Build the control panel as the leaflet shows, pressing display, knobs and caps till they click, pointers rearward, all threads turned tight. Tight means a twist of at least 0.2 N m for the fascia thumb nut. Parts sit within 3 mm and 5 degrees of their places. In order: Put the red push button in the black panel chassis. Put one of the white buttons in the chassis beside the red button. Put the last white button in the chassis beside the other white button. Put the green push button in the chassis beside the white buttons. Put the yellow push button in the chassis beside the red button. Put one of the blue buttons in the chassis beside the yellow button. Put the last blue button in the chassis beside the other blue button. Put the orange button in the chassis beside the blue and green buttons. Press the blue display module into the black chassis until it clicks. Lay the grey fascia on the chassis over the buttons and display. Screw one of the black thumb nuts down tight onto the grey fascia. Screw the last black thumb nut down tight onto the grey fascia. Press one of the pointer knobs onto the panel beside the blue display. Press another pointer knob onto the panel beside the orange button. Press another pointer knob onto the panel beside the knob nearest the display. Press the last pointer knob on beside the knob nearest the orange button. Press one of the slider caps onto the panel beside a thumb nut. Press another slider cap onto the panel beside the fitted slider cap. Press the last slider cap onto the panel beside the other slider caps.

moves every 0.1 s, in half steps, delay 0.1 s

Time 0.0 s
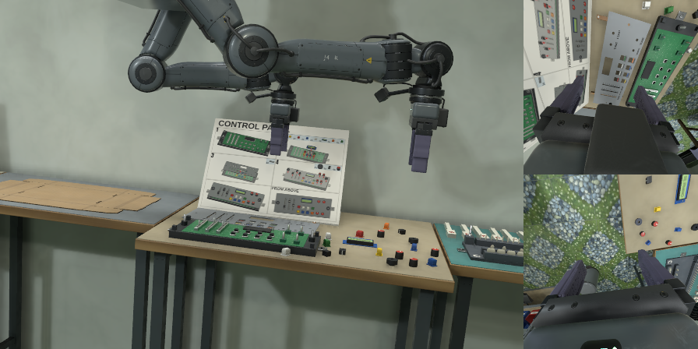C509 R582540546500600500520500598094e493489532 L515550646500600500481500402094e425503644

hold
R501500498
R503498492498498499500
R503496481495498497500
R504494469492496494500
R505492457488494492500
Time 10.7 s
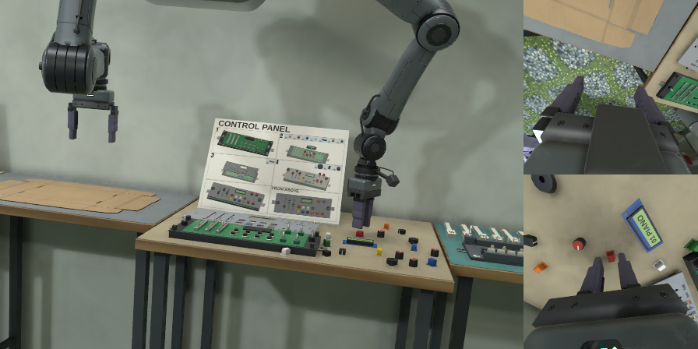C509 R574594633500600500436500423028e596462597 L391550634500600500600500493094e404503545

R500502500
R500516500500496500500
R500528500500490500500
R497528501
R500520500
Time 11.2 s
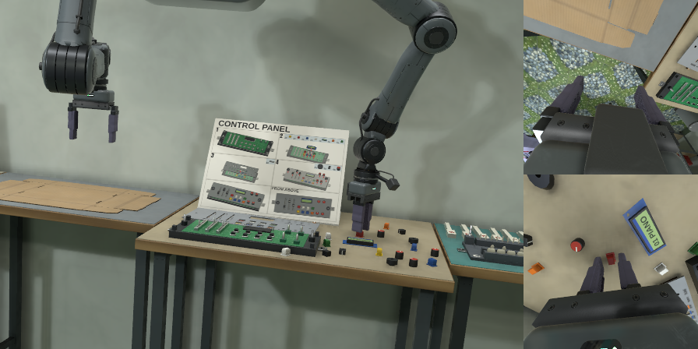C509 R574597633500600500439500420028e595465598 L391550634500600500600500493094e404503545

hold
hold
R500500500500500500472
hold
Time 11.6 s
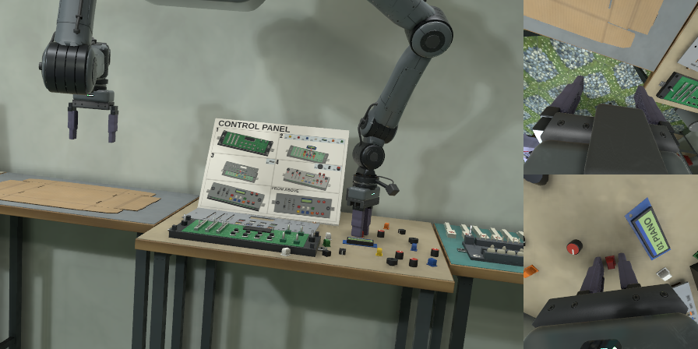C509 R574600633500600500440500420028e594466598 L391550634500600500600500493094e404503545

hold
hold
hold
hold
hold
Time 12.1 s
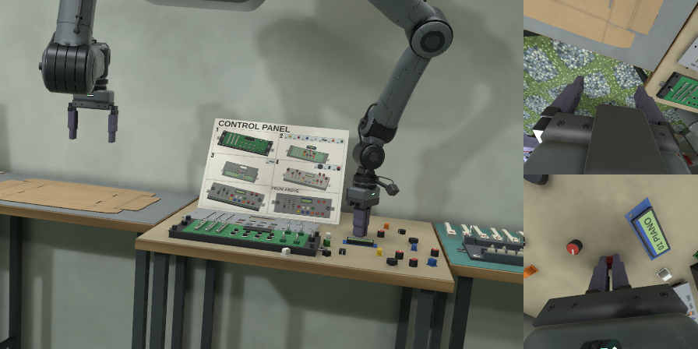C509 R574600633500600500440500420011e594466598 L391550634500600500600500493094e404503545

hold
R502486501
R497470501
R483456493500496500500
R458452484500492500500
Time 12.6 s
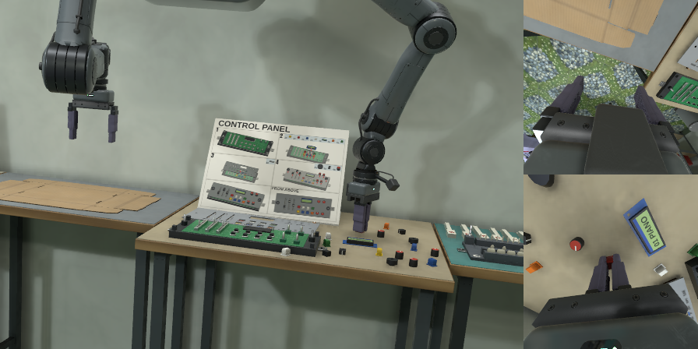C509 R573597633500600500440500420011e595464597 L391550634500600500600500493094e404503545

R427456472500490500500
R401464465500486500500
R388474458500482500500e491510513
R384482458500482500500
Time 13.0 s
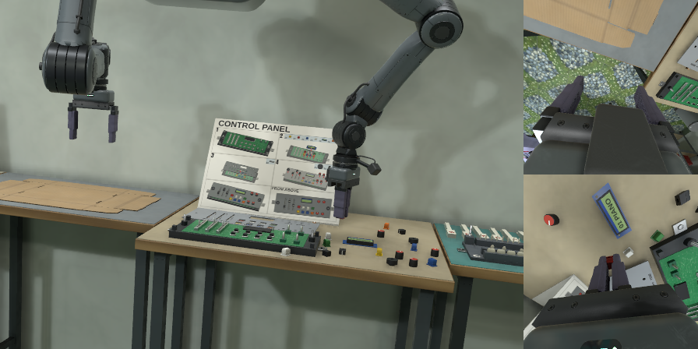C509 R555586627500600500448500414011e598461595 L391550634500600500600500493094e404503545

R382488457500482500500
R380492456499482502500
R380496456499482502500
R382498457500482500500e440556539
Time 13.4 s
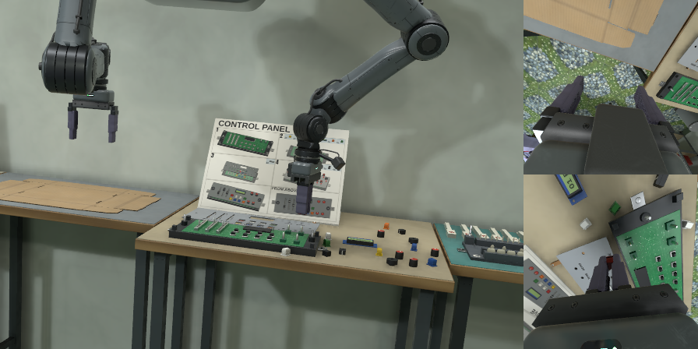C509 R529583617500600500461500408011e592468600 L391550634500600500600500493094e404504545

R380504456498482499500e429560541
R384508458500482500500e419564535
R396512461500484500500
R413516465500486500500
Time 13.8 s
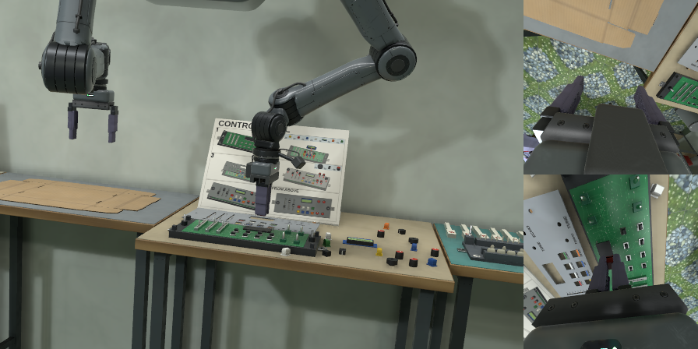C509 R503585607500600500474500403011e577481608 L391550634500600500600500493094e404503545

R438520478500490500500
R461522486500494500500
R483514493
hold
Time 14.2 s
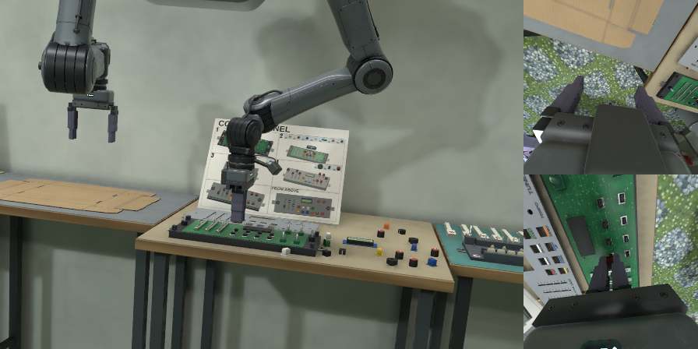C509 R491589602500600500480500402011e564490610 L391550634500600500600500493094e404503545

hold
hold
R501504503
R502510504
